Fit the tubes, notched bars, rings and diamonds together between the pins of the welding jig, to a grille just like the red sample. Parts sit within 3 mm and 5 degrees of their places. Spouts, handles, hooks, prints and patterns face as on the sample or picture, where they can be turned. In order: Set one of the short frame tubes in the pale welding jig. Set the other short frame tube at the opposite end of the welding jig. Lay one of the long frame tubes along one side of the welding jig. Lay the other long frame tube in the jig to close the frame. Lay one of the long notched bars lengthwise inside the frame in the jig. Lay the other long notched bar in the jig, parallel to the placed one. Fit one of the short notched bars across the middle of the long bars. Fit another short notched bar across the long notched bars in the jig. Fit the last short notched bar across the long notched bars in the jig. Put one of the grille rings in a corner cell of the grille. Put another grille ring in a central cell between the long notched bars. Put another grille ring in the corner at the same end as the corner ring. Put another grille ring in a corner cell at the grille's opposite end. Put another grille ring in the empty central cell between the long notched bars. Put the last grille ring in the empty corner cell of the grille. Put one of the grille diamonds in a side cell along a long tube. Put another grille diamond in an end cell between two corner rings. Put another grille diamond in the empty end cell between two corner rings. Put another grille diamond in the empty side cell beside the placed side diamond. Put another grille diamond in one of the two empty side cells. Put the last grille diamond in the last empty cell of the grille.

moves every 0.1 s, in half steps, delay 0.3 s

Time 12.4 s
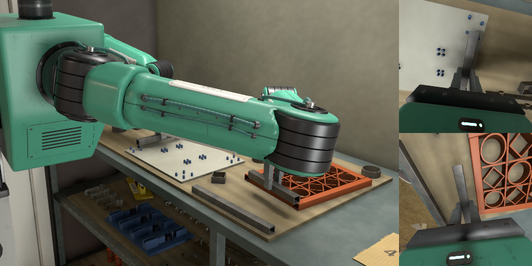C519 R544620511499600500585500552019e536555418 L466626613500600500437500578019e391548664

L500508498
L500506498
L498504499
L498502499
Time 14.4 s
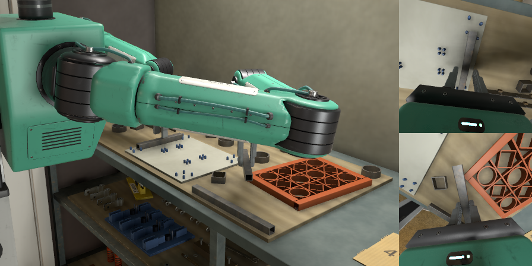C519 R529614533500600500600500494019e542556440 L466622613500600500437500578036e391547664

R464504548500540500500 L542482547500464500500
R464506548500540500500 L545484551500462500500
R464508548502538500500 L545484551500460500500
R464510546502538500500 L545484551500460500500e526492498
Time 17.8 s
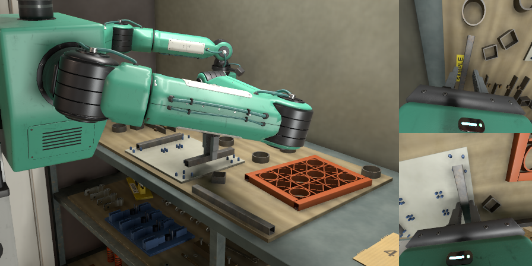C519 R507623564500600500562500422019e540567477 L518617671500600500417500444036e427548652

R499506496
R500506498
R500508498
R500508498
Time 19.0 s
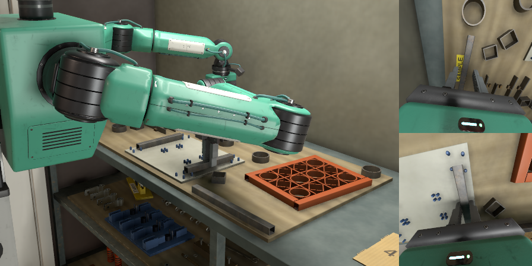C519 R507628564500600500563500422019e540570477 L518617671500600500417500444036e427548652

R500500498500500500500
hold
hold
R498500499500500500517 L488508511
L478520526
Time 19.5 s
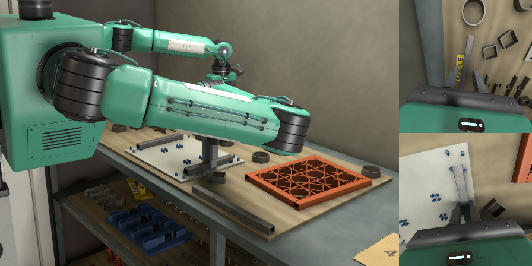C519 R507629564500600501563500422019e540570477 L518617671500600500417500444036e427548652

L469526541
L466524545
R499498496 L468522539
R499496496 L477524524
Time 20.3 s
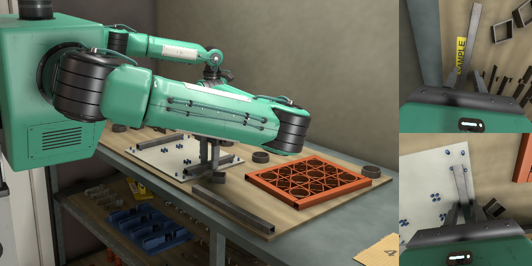C519 R507629564500600500563500422036e540570477 L510625682500600500417500444036e422552654

R500464490500494500500 L500512498
R500476482500486500500 L500506498500500498464
R501484471500476500500e507482480
R500484465500470500500
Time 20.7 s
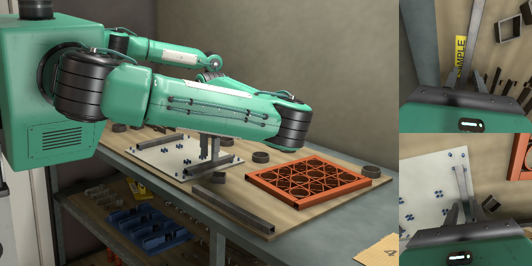C519 R507622564500600501563500422036e540568477 L510630682500600500417500444036e423554654

R500484459500466500500
R499486455500462500500
R501486454500462500500
R501486454500462500500
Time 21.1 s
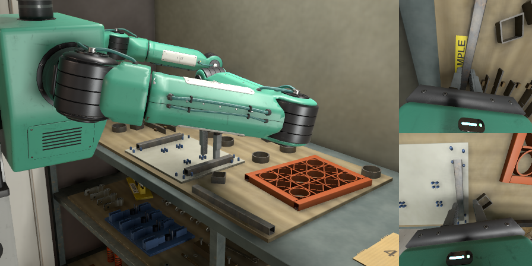C519 R507619559500600500574500432036e542564473 L510631682500600500417500444019e423555654

R501488454500462500500 L497490497
R501490454500462500500 L497484497e510490498
R499490455498462500500 L500470498
R499490453498462500500 L500458498
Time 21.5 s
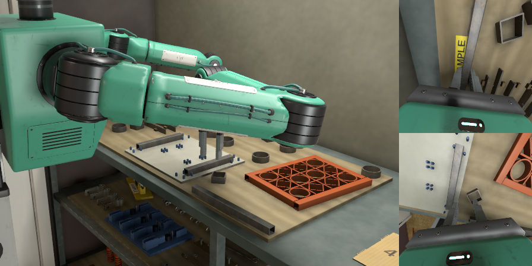C519 R507616550500600501589500455036e543561464 L510631682500600500417500444019e423555654

R499492453500462500500 L499456496
R501494454500462500500 L499460496
R501496454500462500500 L500470498
R501496454500462500500 L498480499
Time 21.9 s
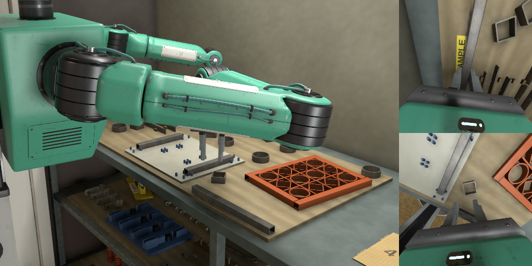C519 R508614540500600500599500485036e544559456 L510625682500600500417500444019e422552655

R499496455500460500500
R499498455500460500500
R499500455500462500500
R499502455500462502500
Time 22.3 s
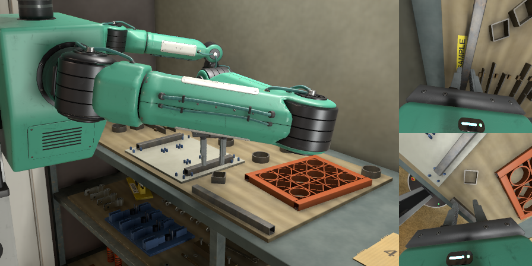C519 R508614530501600500599499513036e543558446 L510621682500600500417500444019e421549655

R499502455500462500500e491488455
R500502457500464500500
R501504461500466500500
R500506467500472500500
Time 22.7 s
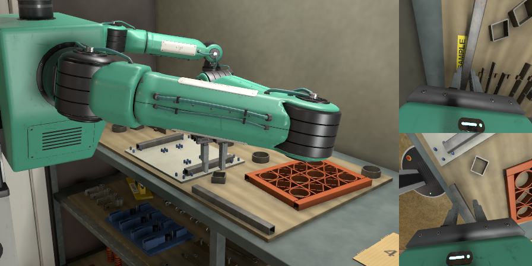C519 R508614521500600501591500540036e542556436 L510620682500600500417500444019e421549655

R500506475500480500500
R498506484500486500500
R498504490
hold
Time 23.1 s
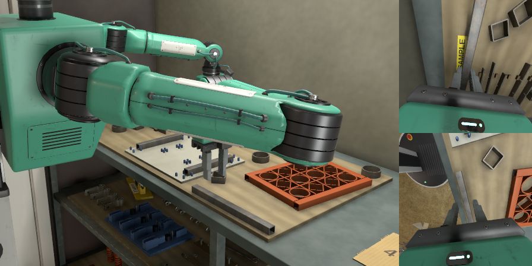C519 R508615514500600501580499560036e539555427 L510620682500600500417500444019e421549655

hold
hold
R509510487 L497486480
R522520474 L496478460500498500500
R533526459 L495474435
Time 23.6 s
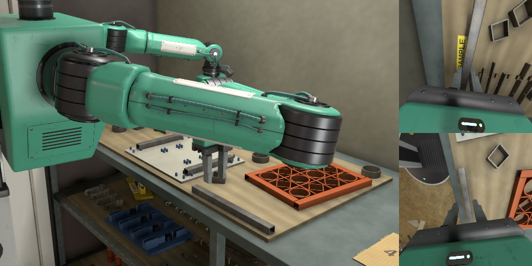C519 R508616512500600501577499564036e539555425 L510621682500600500417500444019e421549655

R536524454500500500500 L492476417500498500500
R530526462 L491480405500498500500
R522524474 L492482399500496500500
R511526487 L491486397
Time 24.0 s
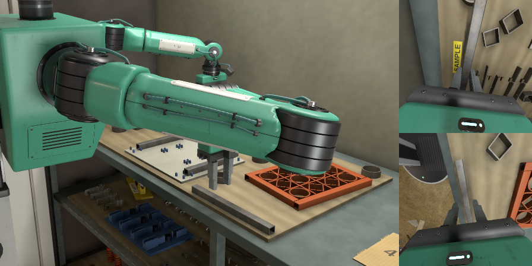C519 R512619509500600500577500563036e536556418 L510618677500600500417500444019e419547656

R503524495 L491490395498496500500
R498522499 L491494395e513494495
R498520499 L493498395500498500500e519494493
R498514499 L493500395500498500500e522498490
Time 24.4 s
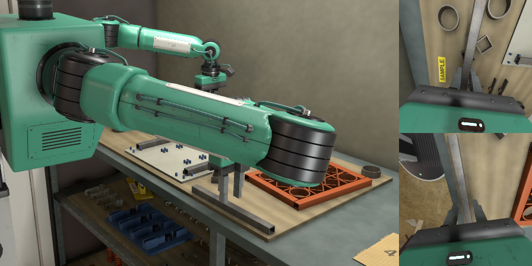C519 R518624502500600500577500564036e532557411 L508615657500600501419501442019e415545658

R498508500500500500464 L491504395500496500500e526502489
R498502500 L491508395e532506488
L491512397498498500500e536506485
L492514409498498500500
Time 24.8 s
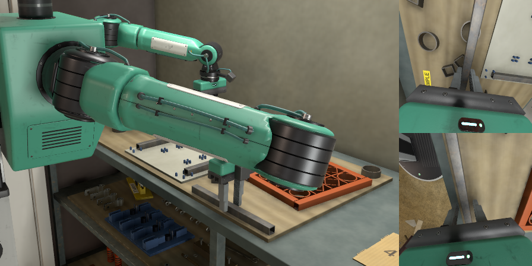C519 R518630502500600500577500564036e532558411 L507614633500600500420500440019e418544657

L494514425500498500500
L495518444500498500500
L495518462
R498492500 L496510483
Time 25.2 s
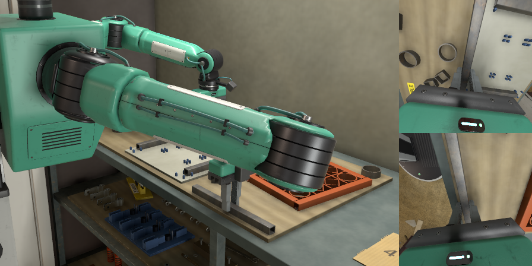C519 R518630502500600500577500564019e532559412 L506617612500600500421500438019e424544654

R498484500
R498472500
R498462499
R496458499
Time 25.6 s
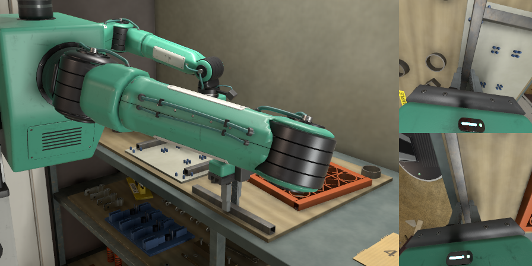C519 R518630502500600500577500564019e532559412 L505621603500600500422500437019e428547652

R496462499
R498472500e503484505
R498482500
R498490500
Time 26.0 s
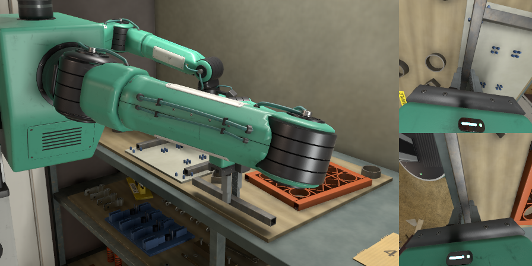C519 R518624502500600500577500564019e532556411 L505621603500600500422500438019e428547652

hold
R498496500
hold
hold
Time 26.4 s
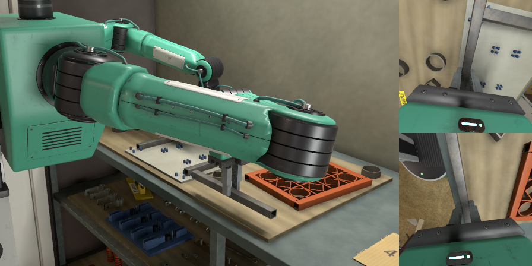C519 R518620502500600500577500564019e533554411 L505621603500600500422500438019e428547652

hold
hold
R496498501 L496498501
hold
hold
R498496500
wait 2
L494498499
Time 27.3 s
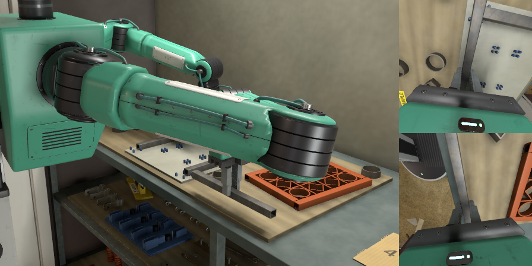C519 R518620502500600500577500564019e533554411 L505621603500600500422500438019e428547652

L494502499
L494506501
L496508501
L498508500
L498508499
L498508499
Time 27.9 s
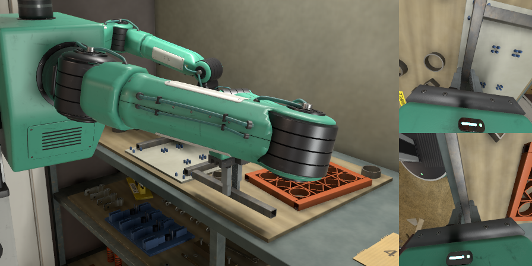C519 R518620502500600500577500564019e533554411 L504622603500600500422500438019e427547652

L498508499
L498508500
L498508500
L498508500
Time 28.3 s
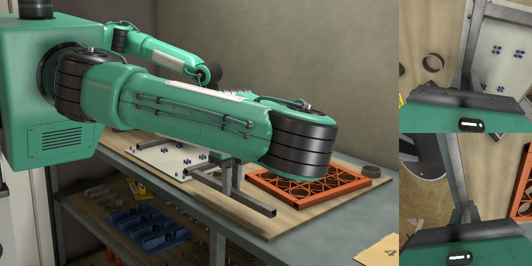C519 R518620502500600500577500564019e533554411 L504625603500600500422500438019e427548652

L498508500
L498510500
L498510500
L498506500
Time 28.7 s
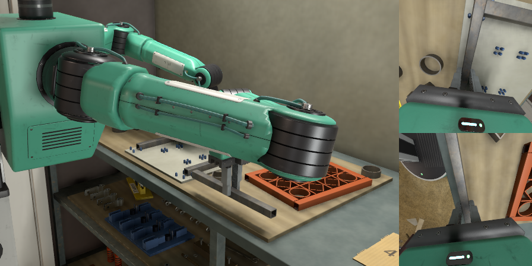C519 R518620502500600500577500564019e533554411 L504627603500600500422500438019e428550652

hold
hold
L498496500
hold
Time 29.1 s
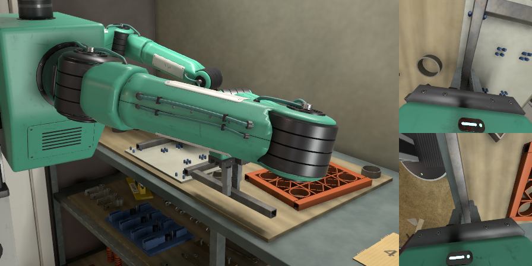C519 R518620502500600500577500564019e533554411 L504629603500600500422500437019e428551652

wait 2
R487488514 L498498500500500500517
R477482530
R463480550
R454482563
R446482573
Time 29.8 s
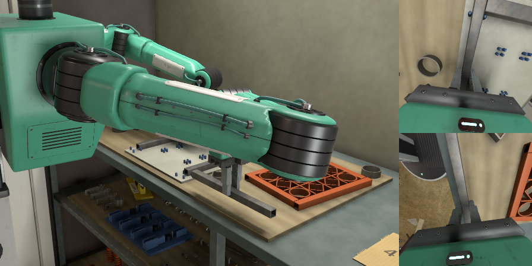C519 R517619503500600500577500563019e533554412 L504629603500600500422500437027e428551652

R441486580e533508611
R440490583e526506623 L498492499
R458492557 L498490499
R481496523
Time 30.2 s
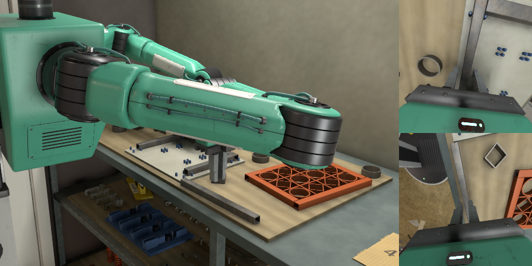C519 R509616515500600500577500564003e540556428 L504629604499600500422500437036e428551652

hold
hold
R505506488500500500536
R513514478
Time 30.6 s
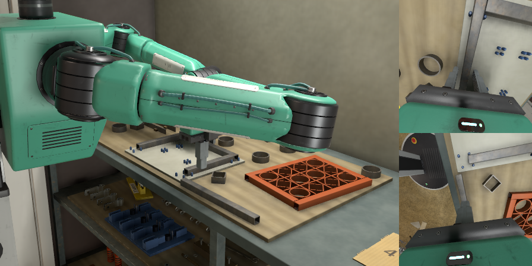C519 R500614528500600500577500563000e543556445 L504628604499600500422499437036e428550652

R524518461
R529518452
R529518450
R526518455
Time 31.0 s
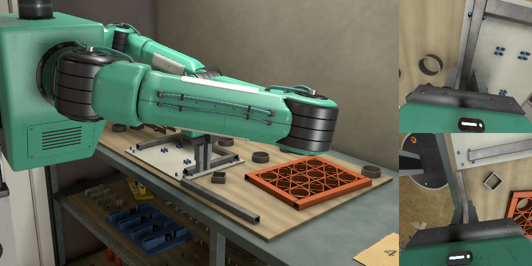C519 R502616525500600500577500563023e543557442 L504628604499600500422500437036e428550652

R521518466500498500500 L498492500
R513520478 L498482500
R506526490 L498466500
R501532496 L497456503
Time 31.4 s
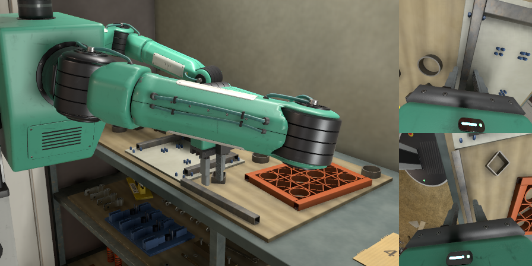C519 R508620515500600500577500564036e540558429 L504628603499600500422500437036e428550652

R498530499 L487458515
R496524499 L475470531500500500484
R496514501 L460478555
R499506502500500500464 L450478572
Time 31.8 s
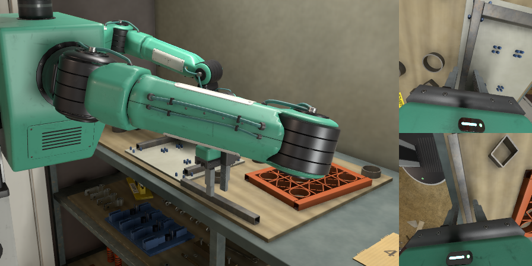C519 R510626513500600500577500564036e538560425 L504622604500600500422500437036e427547652

L442480584
L437482589
R498500499 L434486594e410490526
L434488594e414490519
